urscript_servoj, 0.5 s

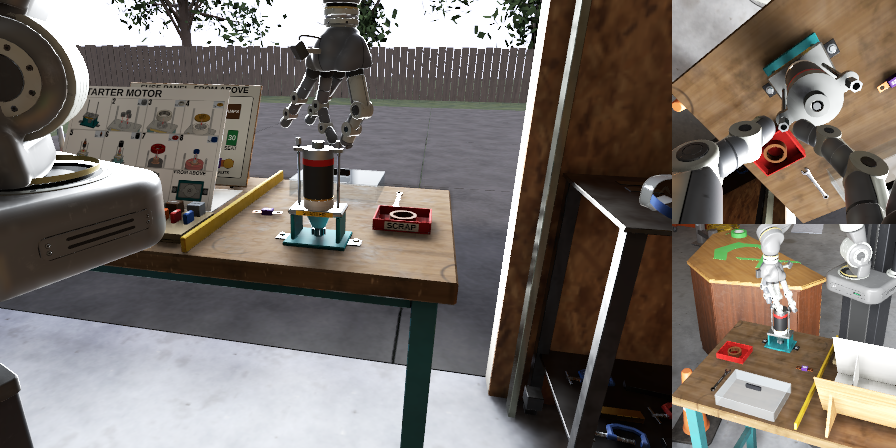R joints 37 15 28 112 -26 65 -96, 522 -96 210, 0 0 -100, 28 96 0, 16, tips 0 -21 176, 30 124 158, 0 19 178, -30 125 157. Torso joints 787. Base. Camera -167 -529 329, 79 50 -34, 54 -84 1
servoj([0.6386, 0.2592, 0.4923, 1.9512, -0.4556, 1.1329, -1.6694])
rq_move(228)
set_thumb([0.000, -0.021, 0.176])
set_index([0.030, 0.124, 0.158])
set_middle([0.000, 0.019, 0.178])
set_ring([-0.030, 0.125, 0.157])
set_torso([0.787])
set_base([0.000, 0.000, 0.0000])

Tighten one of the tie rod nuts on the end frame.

servoj([0.7673, 0.2833, 0.6433, 1.9567, -0.5127, 1.1316, -2.3958])
rq_move(246)
set_thumb([0.000, -0.015, 0.174])
set_middle([0.000, 0.012, 0.176])
set_ring([-0.030, 0.123, 0.159])
set_base([0.000, 0.000, 0.0001])
